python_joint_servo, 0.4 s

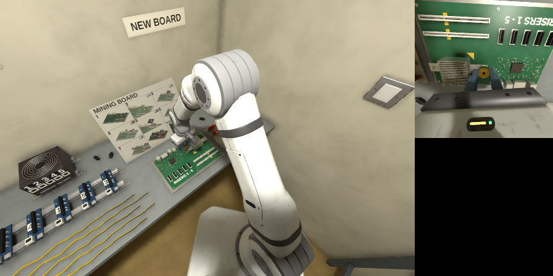R joints -45 35 107 0 37 166, 428 367 50, 0 0 -100, -85 52 0, 26. Torso joints 524. Base. Head 11 51. Camera -2 166 694, 62 12 -78, 20 -98 0
arm.servo_j([-0.782, 0.617, 1.867, 0.003, 0.652, 2.901])
arm.gripper.move(0.026)
torso.move(0.524)
base.move(0.000, 0.000, 0.000)
head.move(0.199, 0.887)

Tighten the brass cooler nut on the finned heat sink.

arm.servo_j([-0.781, 0.617, 1.868, 0.003, 0.651, 2.892])
arm.gripper.move(0.041)
